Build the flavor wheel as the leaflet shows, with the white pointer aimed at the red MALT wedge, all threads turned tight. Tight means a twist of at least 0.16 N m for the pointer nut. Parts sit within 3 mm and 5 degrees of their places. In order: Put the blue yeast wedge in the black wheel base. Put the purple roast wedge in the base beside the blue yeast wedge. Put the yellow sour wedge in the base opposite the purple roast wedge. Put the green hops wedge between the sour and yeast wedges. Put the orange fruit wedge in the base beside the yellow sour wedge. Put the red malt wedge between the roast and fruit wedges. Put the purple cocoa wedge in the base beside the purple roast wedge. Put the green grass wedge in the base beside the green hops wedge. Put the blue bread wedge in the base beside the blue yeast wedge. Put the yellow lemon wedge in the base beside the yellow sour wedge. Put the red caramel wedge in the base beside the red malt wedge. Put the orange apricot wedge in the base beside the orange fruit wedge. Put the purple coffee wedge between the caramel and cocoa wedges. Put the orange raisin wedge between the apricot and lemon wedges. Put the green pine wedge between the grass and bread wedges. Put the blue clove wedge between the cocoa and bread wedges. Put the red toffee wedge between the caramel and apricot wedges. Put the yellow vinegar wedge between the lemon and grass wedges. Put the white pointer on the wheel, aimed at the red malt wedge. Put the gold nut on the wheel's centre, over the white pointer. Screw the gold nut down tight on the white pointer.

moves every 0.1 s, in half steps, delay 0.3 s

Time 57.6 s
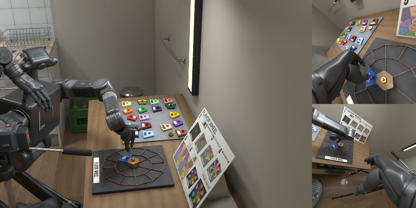C526 R378656564499600501596501473096t515488623i521606624m504606625r487607622l472604602e327658517 L466732609500600500468500405016t515475624i515431625m507457571r490460563l478461557e430678656

L581496622500508500500m500500501l501500501e518474590
L581498622500508500500
L583496624500508500500
L583498624500508500500
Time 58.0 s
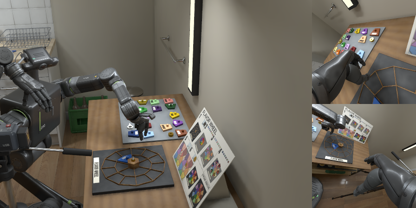C526 R378656564499600501596501473096t515488623i521606624m504606625r487607622l472604602e327658517 L484731634500600500462500408017t515475624i515431625m506457574r490460566l478461559e437671680

L583498624500508500500e506506572
L583498624500508498500e501504564
L583496620500508498500e501514556
L581498620500508498500
